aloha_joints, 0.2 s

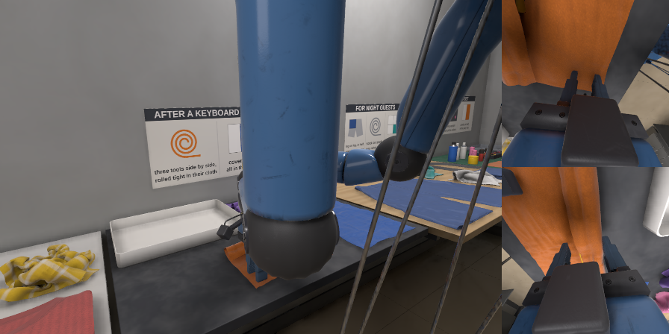R joints -25 13 81 0 -93 -65, 477 -30 46, 1 0 -100, 100 0 1, 62. L joints -25 -6 97 0 -91 -66, 370 82 13, 0 0 -100, -100 1 0, 30. Torso joints 767. Base. Camera -127 381 388, 84 -50 -20, -51 -86 -4
[-0.432, -0.102, 1.697, 0.001, -1.590, -1.146, 0.32, -0.439, 0.227, 1.407, -0.003, -1.629, -1.130, 0.66, 0.767, 0.000, 0.000, 0.000]

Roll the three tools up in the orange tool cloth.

[-0.432, -0.103, 1.695, 0.001, -1.587, -1.146, 0.32, -0.445, 0.200, 1.431, -0.003, -1.627, -1.124, 0.65, 0.767, 0.000, 0.000, 0.000]
